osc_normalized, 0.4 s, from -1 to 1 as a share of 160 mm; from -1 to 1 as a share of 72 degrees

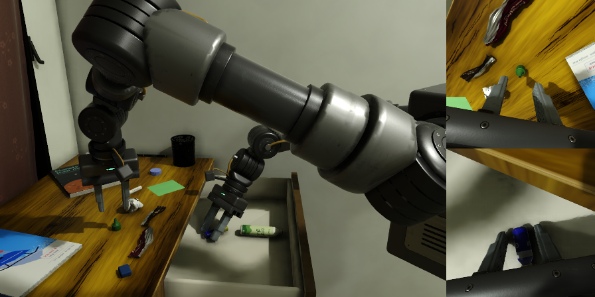R 592 207 17, 4 61 -80, 100 -7 -1, 42. L 594 457 184, 23 -6 -97, 26 96 0, 40. Camera -111 691 544, 75 -57 -32, -61 -79 -2

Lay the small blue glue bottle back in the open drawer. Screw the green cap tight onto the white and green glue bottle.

[-0.005, -0.057, 0.076, 0.000, 0.000, 0.000, 0.23, -0.003, -0.003, -0.002, 0.000, 0.000, 0.000, 0.28]
